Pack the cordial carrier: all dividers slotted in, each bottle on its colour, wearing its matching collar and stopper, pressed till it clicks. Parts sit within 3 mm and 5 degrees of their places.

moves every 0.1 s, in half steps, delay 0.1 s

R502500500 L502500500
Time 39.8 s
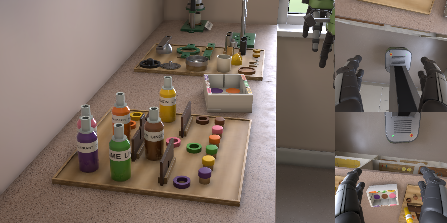C524 R605596587500600500493500400126t518426647i518574647m482574647r482426647e676561593 L597596516500600500508500600126t518574647i518426647m482426647r482574647e666559494

B501501497
B503504489
B506509477
B510513464
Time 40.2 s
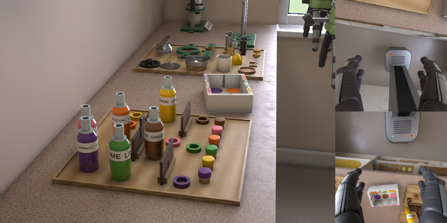C524 R605596589500600500491500400126t518426647i518574647m482574647r482426647e676561592 L596596517500600500509500600126t518574647i518426647m482426647r482574647e665559494

B513517453
B516520443
B518523435
B521525428
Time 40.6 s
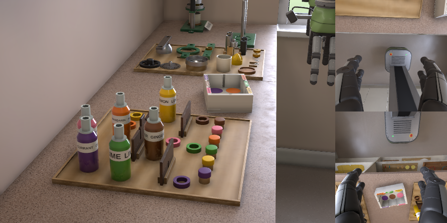C524 R606596593500600500477500403126t518426647i518574647m482574647r482426647e677561588 L587596524500600500523500597126t518574647i518426647m482426647r482574647e654559492

B523527422
B524528418
B524528417
B523528418
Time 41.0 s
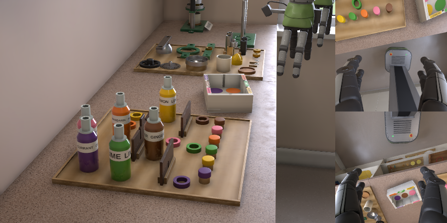C524 R609596601500600500456500410126t518426647i518574647m482574647r482426647e677561580 L575596537500600500544500590126t518574647i518426647m482426647r482574647e634559491

B523528419
L502498500 B522527423
R502498500 B521525428
B518522436
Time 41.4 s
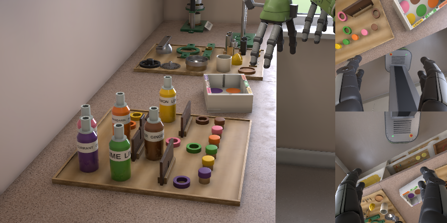C524 R613596607500600500439500421126t518426647i518574647m482574647r482426647e676561572 L567596551500600500561500579126t518574647i518426647m482426647r482574647e613559495

B515519445
B512516455
B509512466
B506508478
